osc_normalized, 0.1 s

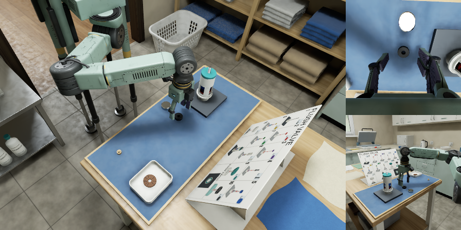R 662 33 64, 0 0 -100, -17 99 0, 72. Base. Camera 1074 -384 804, -44 41 -80, 64 77 5

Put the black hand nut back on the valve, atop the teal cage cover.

[0.003, 0.005, -0.069, 0.007, 0.012, 0.000, 0.27, 0.000, 0.000, 0.000]
